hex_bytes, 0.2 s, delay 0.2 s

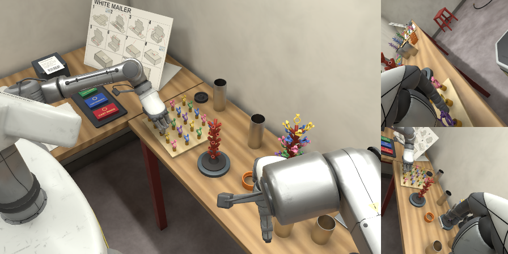R 113 571 364, 0 100 0, 10 0 99, 104, tips 9 -10 133, 25 112 135, 7 113 135, -11 113 131. L -139 912 907, 18 98 7, -54 4 84, 10, tips 15 -32 134, 16 -68 136, 7 -47 81, -11 -43 72. Base. Camera 960, -2 71 71, 100 3 0

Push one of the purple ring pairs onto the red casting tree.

8008008008008008000008008008008008008008008008008008008007D67FA7267EB815803FFF80C7DC8028028198048008007F18007FF7EF800800800
